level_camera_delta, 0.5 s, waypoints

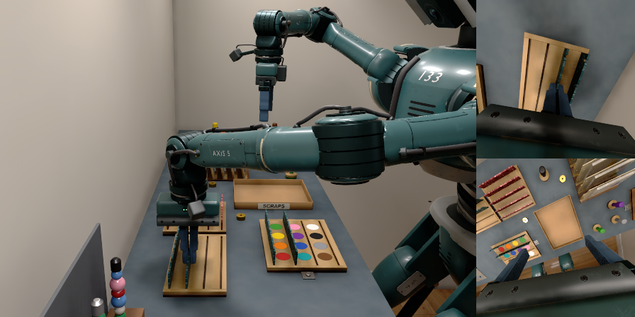R 75 225 1049, 1 100 1, 16 -1 99, 110. L -82 433 707, 0 100 -1, -100 0 -4, 3. Base. Camera 466, 1 32 95, 100 -2 0

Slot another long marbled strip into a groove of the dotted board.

R500500500500499500500 L512460504500501500497 B500500500
